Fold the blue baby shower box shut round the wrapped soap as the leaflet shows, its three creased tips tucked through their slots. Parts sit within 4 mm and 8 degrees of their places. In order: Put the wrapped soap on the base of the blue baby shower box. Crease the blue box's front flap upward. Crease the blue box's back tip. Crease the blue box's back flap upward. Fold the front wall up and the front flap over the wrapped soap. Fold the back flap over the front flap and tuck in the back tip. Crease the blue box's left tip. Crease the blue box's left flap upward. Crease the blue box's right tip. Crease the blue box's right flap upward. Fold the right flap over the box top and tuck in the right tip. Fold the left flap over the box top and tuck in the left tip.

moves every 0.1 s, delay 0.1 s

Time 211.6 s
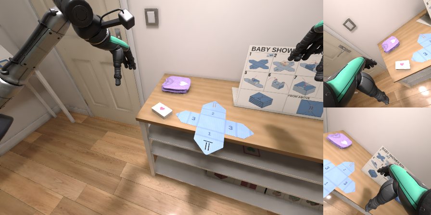C542 R591539331500600499523501597096t515488623i521606624m504606625r487607622l472604602e618541246 L467552354499600500477500403096t515512623i521394624m504394625r487393622l472396602e401548291

hold
B502500497
B508501490
B515501480
B522501470
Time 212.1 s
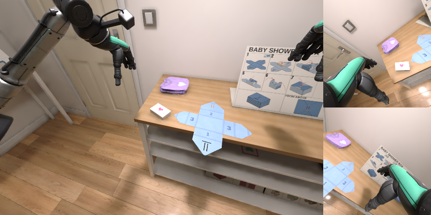C542 R592539331500600500523500597096t515488623i521606624m504606625r487607622l472604602e618541247 L467552354500600501477500403096t515512623i521394624m504394625r487393622l472396602e401548292

B528501462
B533501456
B535501452
B535501451
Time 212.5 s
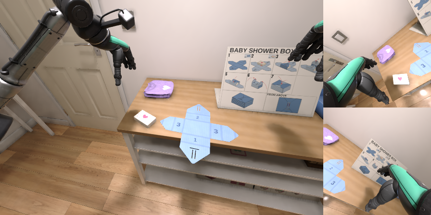C542 R591539331500600499523501597096t515488623i521606624m504606625r487607622l472604602e618541246 L467552354499600500477500403096t515512623i521394624m504394625r487393622l472396602e401548291

B534502452
R500499499 L500499499 B532502456
B528501463
B521501471
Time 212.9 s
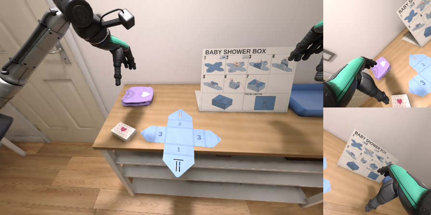C542 R592539331500600499523501597096t515488623i521606624m504606625r487607622l472604602e618541246 L467552354499600500477500403096t515512623i521394624m504394625r487393622l472396602e401548291

B514501480
hold
hold
hold
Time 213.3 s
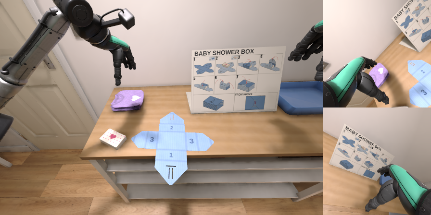C542 R591539331500600499523501597096t515488623i521606624m504606625r487607622l472604602e618541246 L467552354499600500477500403096t515512623i521394624m504394625r487393622l472396602e401548291

hold
hold
hold
R499500500500500501500
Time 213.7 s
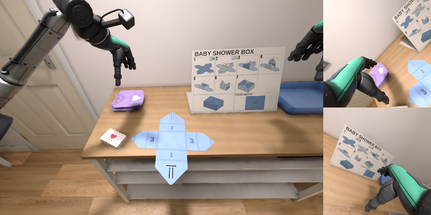C542 R591539331500600499523501597096t515488623i521606624m504606625r487607622l472604602e618541246 L467552354499600500477500403096t515512623i521394624m504394625r487393622l472396602e401548291

R495502501500500503500
R490506505500501507500
R485511508500502512500e499506501
R480515510500502516500e499507500
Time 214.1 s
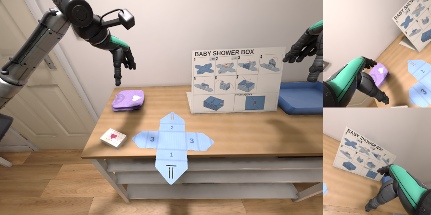C542 R587542333490599499524503597096t515488623i521606624m504606625r487607622l472604602e617543247 L467552354499600500477500403096t515512623i521394624m504394625r487393622l472396602e401548291

R475517512500503520500e498510501
R469518513499505525500e497512502
R465519513497507530500e496515502
R461519514495508535500e495517502
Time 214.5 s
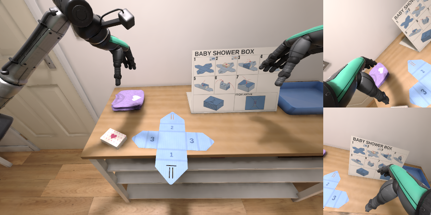C542 R573549338456590498528515595096t515488623i521606624m504606625r487607622l472604602e616548248 L467552354499600500477500403096t515512623i521394624m504394625r487393622l472396602e401548291

R459517515492511540500e495519501
R459515514489513544500e494521500
R461510515485516548500e493523499
R464503515481518552500e493524497
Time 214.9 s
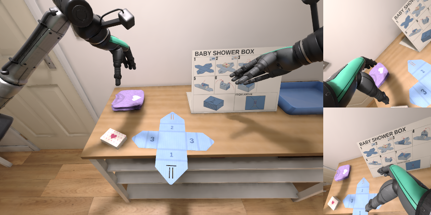C542 R556554343416555499527542587096t515488623i521606624m504606625r487607622l472604602e614554248 L467552354499600500477500403096t515512623i521394624m504394625r487393622l472396602e401548291

R470495515477519557500e493525495
R479482514476518561500e494523492
R490470512476516561500e497519490
R501461508476514560500e499515488
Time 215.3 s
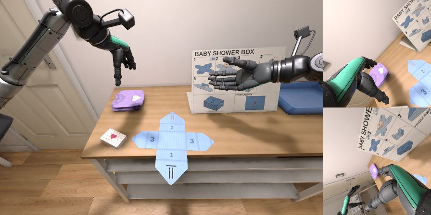C542 R544547350404478519494579561096t515488623i521606624m504606625r487607622l472604602e611564247 L467552354499600500477500403096t515512623i521394624m504394625r487393622l472396602e401548291

R512458506476512560500e500513487
R522461506475510560500e501511486
R530473507472508560500e502510486
R535487508469506561500e502510486
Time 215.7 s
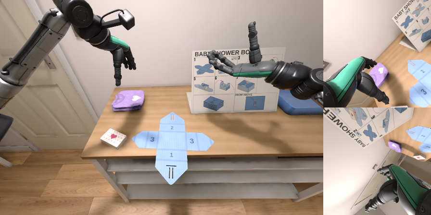C542 R554528356465426557429561535096t515488623i521606624m504606625r487607622l472604602e612570241 L467552354499600500477500403096t515512623i521394624m504394625r487393622l472396602e401548291

R537503509466505561500
R536519508464505560500
R531533506463504559500
R522546501462504557500
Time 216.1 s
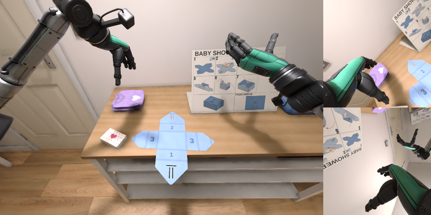C542 R572536361524463590403497525096t515488623i521606624m504606625r487607622l472604602e612573234 L467552354499600500477500403096t515512623i521394624m504394625r487393622l472396602e401548291

R512554495460504556500e500506487
R503556489459506553500
R496550483461507546500e502500494
R493539479465509539500e505494498
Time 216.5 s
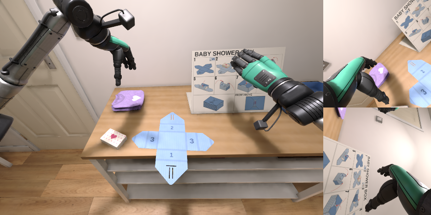C542 R574562356531542585428451550096t515488623i521606624m504606625r487607622l472604602e613575230 L467552354499600500477500403096t515512623i521394624m504394625r487393622l472396602e401548291

R493529477468511532500e505491502
R494521476471513527500e505490504
R495516474474514523500e505490505
R495513473476515519500e505490505
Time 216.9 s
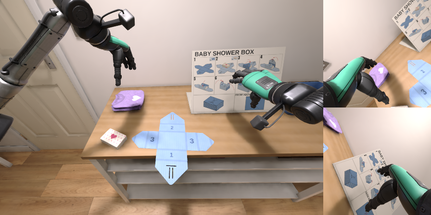C542 R571574345517583553461456581096t515488623i521606624m504606625r487607622l472604602e615571231 L467552354499600500477500403096t515512623i521394624m504394625r487393622l472396602e401548291

R496512472478515516500e504490505
R497510473480514513500e503491504
R498508473481513511500e503492504
R498505475484513509500e502492504
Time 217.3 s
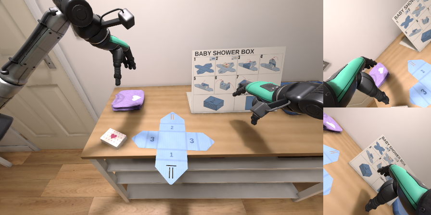C542 R570579333508596527484475595096t515488623i521606624m504606625r487607622l472604602e616568232 L467552354499600500477500403096t515512623i521394624m504394625r487393622l472396602e401548291

R499504477486512506500e502494503
R500503480488510504500e501495503
R500503483490508503500e501496502
R500502487493506503500e501496502
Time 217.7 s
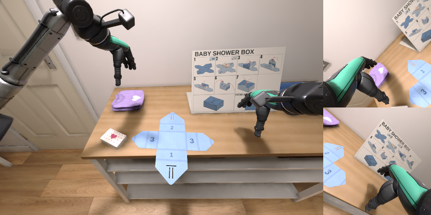C542 R569581322502600505503494600096t515488623i521606624m504606625r487607622l472604602e617565233 L467552354499600500477500403096t515512623i521394624m504394625r487393622l472396602e401548291

R500501491495505502500
R500500495497503501500
R500499498498501500500
hold
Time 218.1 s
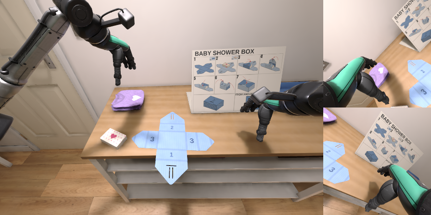C542 R569581319500600500508500600096t515488623i521606624m504606625r487607622l472604602e618565233 L467552354499600500477500403096t515512623i521394624m504394625r487393622l472396602e401548291

hold
L496506496500501500500t500498501i500502501m500502500r500502500l500501501
L492514493500503500500t500496501i500505501m500505500r500505500l500503502
L485525487500505500500m500505500r500505500
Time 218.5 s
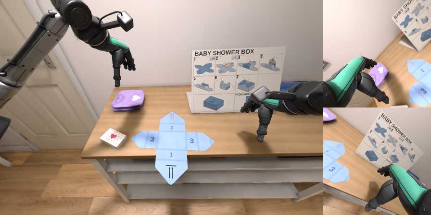C542 R569581319500600500508500600096t515488623i521606624m504606625r487607622l472604602e617565234 L465555353499600500475500403096t515510624i521397625m504396625r488396622l472397603e398549289

L479534482500507500500t500495501i500504500m500505500r500505500l500503501
L475541479500508500500t500494501i500502500m500501500l500503501
L474543478500508499500t500488502i500505501m500502500
L475543477500508499500t500498500i500502500l500499500
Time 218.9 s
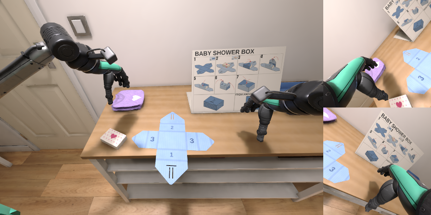C542 R569581319500600500508500600096t515488623i521606624m504606625r487607622l472604602e618565234 L457569345499600500465500406088t515504625i521401625m504400625r488400622l472401605e387548276

L475543477499509500500t500503499i500499500l501502501
L476544479499508500500l501502501
L478543482500507499500l500501500e495463473
L484540487500505499500
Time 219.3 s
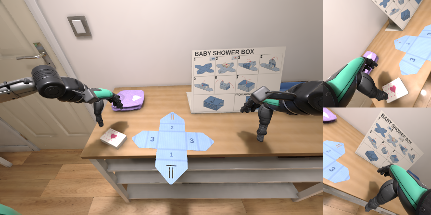C542 R569581320500600500508500600096t515488623i521606624m504606625r487607622l472604602e618565234 L447588336499600500454499411088t515504624i521401626m504401625r488401622l473402605e377529256

L490534492500503500500
L495526496l500499500
L498516499
L500507500
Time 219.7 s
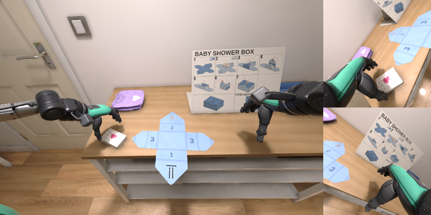C542 R569581320500600500508500600096t515488623i521606624m504606625r487607622l472604602e618565233 L443601333500600500451500413088t515504624i521401626m504401625r488401622l472401605e376525253

hold
L500500500
hold
L500501500
L501504499500499500500
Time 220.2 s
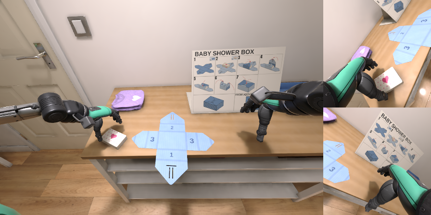C542 R569581320500600500508500600096t515488623i521606624m504606625r487607622l472604602e618565234 L443602333500600500451500413088t515504624i521401626m504401625r488401622l472401605e376526254

L503508499500498500500
L505513498500497500500
L505516498500497500500
L504517499
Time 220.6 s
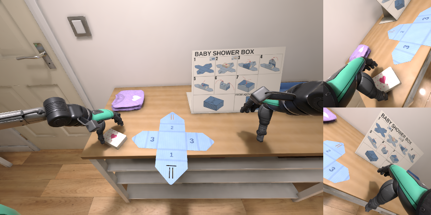C542 R569581320500600500508500600096t515488623i521606624m504606625r487607622l472604602e618565234 L445606332500600500453499412088t515504624i521401626m504401625r488401622l472401605e377528255

L502518499
L500516499
L500512500
L500506500
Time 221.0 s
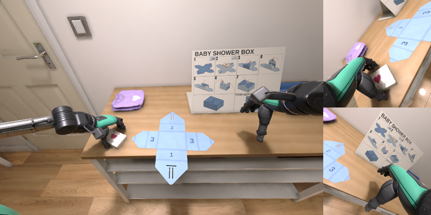C542 R569581320500600500508500600096t515488623i521606624m504606625r487607622l472604602e618565234 L445614332500600500454500411088t515504624i521401626m504401625r488401622l472401605e377533257

hold
hold
Lt500497500i500502500m500503500r500503500
Lt500495500i500504500m500505500r500505500l500502501
Lt500495500i500504500m500505500r500505500
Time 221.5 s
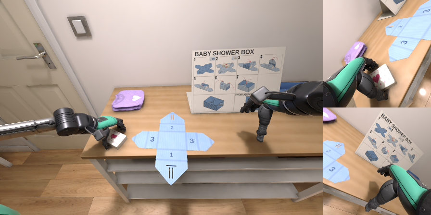C542 R569581320500600500508500600096t515488623i521606624m504606625r487607622l472604602e618565234 L445614332500600500454500411085t515503624i521403626m504403625r488403622l472401605e377533257

Lt500495500i500504500m500505500r500505500l500502501
Lt500495500i500504500m500505500r500505500l500503501
Lt499500500i500504500m500505500r500505500l500503501
Lt500501500i500504500m500505500r500505500
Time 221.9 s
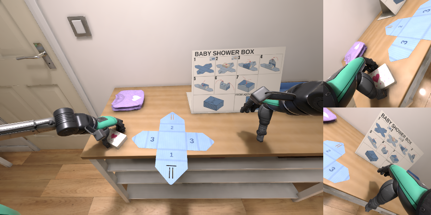C542 R569581320500600500508500600096t515488623i521606624m504606625r487607622l472604602e618565234 L445614332500600500454500411072t515497624i521409626m504410625r488410622l472405607e377533257

Li500504500m500505500r500505500l500504502
Li500504500m500505500r500505500l500510502
Li500504500m500505500r500505500
Li500504500m500505500r500505500l500506500
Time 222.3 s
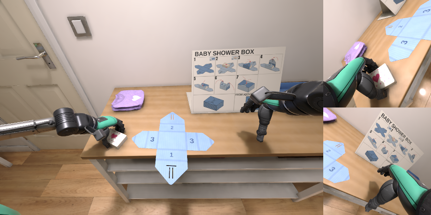C542 R569581320500600500508500600096t515488623i521606624m504606625r487607622l472604602e618565234 L445614332500600500454500411069t515498624i521413626m504416625r488416622l472414609e377533257

Li500504500m500505500r500505500l500505500
Li500504500m500505500r500505500l500505500
Li500505500m500505500r500505500l500505500
Li500505500m500502500r500505500l500505500
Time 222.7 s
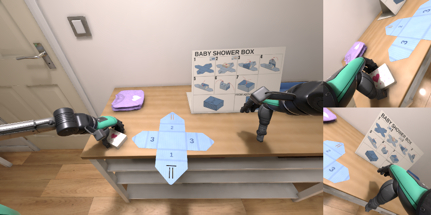C542 R569581320500600500508500600096t515488623i521606624m504606625r487607622l472604602e618565234 L445614332500600500454500411062t515499624i521419626m504423625r488423622l472421609e377533257

Li500505500m500499500r500505500l500505500
Li500505500r499500500l500505500
Li500505500r500499500l500505500
Li500502500l500502500
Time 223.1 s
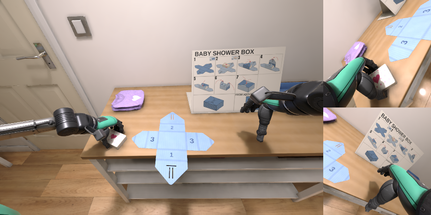C542 R569581320500600500508500600096t515488623i521606624m504606625r487607622l472604602e618565234 L445614332500600500454500411061t516500624i521425626m504422625r487425622l472426609e377533257

Lt500493501m500502500r500501500l501500500
Lt500488500i500503499m500503499
Lt500485500i500506499m500504499r500502500
Ll500501500
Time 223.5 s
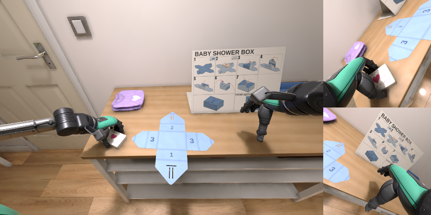C542 R569581320500600500508500600096t515488623i521606624m504606625r487607622l472604602e618565234 L445614332500600500454499411058t516498624i521424626m504424625r487425622l473426609e377533257

Lt499487500i500509499m500503500r500502499
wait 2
L500493500
L501487500
L507479500500499500500
L516476499500497500500
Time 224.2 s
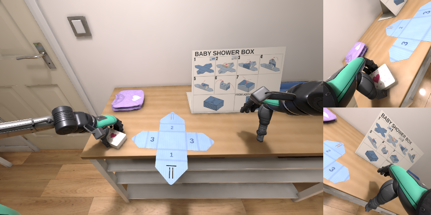C542 R569581320500600500508500600096t515488623i521606624m504606625r487607622l472604602e618565234 L446611332500600500454499411058t516497624i521425626m504425625r487425621l472426609e377532256

L529481499500495500500
L541489499500492500500
L550495499500491500500
L553497499500490500500
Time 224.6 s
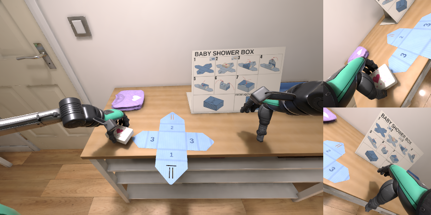C542 R569581320500600500508500600096t515488623i521606624m504606625r487607622l472604602e618565234 L460605332500600500463500407058t516497624i521425626m504425625r487425621l472426609e381547265

L555497499500490500500
L555498498500490500500e548551538
L556499497500490500500e554541536
L555498497500490500500e558533533
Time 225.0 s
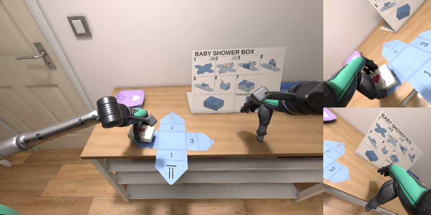C542 R569581319500600500508500600096t515488623i521606624m504606625r487607622l472604602e618565234 L483604331500600499477499403058t516497624i521425626m504425625r487425621l472426609e400569281

L552498498501490500500e558526528
L548499498501491501500e555519522
L537499498500494500500e542511515
L524499498500496500500
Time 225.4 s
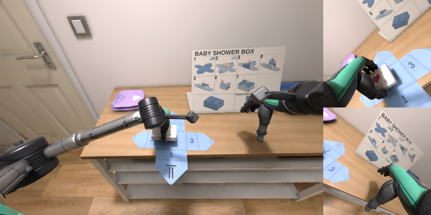C542 R569581319500600500508500600096t515488623i521606624m504606625r487607622l472604602e617565233 L504604331500600500490500400058t516497624i521425626m504425625r487425621l472426609e422577290

L510500499t498487500r501501500
L503498500
hold
L500499499
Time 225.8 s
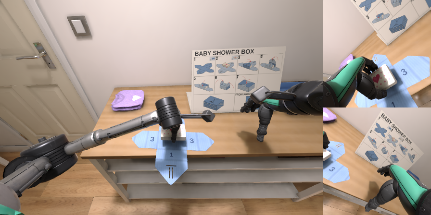C542 R569581319500600500508500600096t515488623i521606624m504606625r487607622l472604602e617565234 L508604331500600500493500400058t515497624i521425626m504425625r488425621l472426609e425577291

hold
hold
L500502499
L500506498500501500500
L500511497500502500500
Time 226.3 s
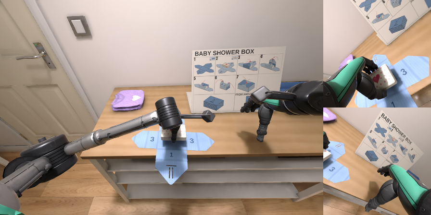C542 R569581319500600500508500600096t515488623i521606624m504606625r487607622l472604602e617565234 L508604330500600500493500400058t515498624i521425626m504425625r488425621l472426609e425578291

L500514496500502500500
L500513496
L500509498
L500505499
